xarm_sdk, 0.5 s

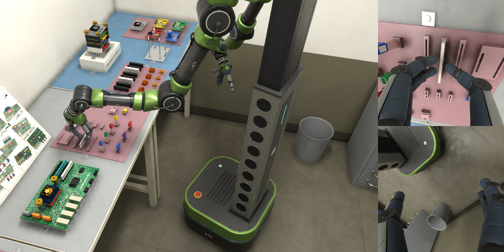R 293 -378 680, -26 18 -95, 83 -46 -31, 126, tips 0 -75 146, 12 74 147, -12 74 147. L 511 548 897, -11 -4 -99, 94 33 -11, 13, tips 0 15 145, 12 -15 147, -12 -14 146. Base. Camera -439 1191 2000, 38 -61 -70, -83 -55 2
right.set_servo_cartesian([293.1, -377.6, 680.3, -161.8, -1.9, 60.2])
right.set_gripper_position(850)
right.move_thumb(0.0, -74.9, 145.6)
right.move_index(11.5, 73.7, 146.7)
right.move_middle(-11.5, 73.7, 146.7)
left.set_servo_cartesian([510.5, 547.6, 896.5, -173.5, 0.2, 109.4])
left.set_gripper_position(86)
left.move_thumb(0.0, 15.4, 145.2)
left.move_index(11.5, -14.6, 146.9)
left.move_middle(-11.5, -14.3, 146.4)
base.move(0.0, 0.0, 0.0)

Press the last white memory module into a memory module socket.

right.set_servo_cartesian([293.1, -377.5, 680.2, -161.8, -1.8, 60.2])
right.move_index(11.5, 73.6, 146.8)
right.move_middle(-11.5, 73.6, 146.8)
left.set_servo_cartesian([510.0, 548.8, 894.0, -173.5, 0.2, 109.4])
left.set_gripper_position(74)
left.move_thumb(0.0, 14.0, 145.2)
left.move_index(11.5, -12.0, 146.4)
left.move_middle(-11.5, -12.4, 146.4)
base.move(0.1, -0.1, 0.0)
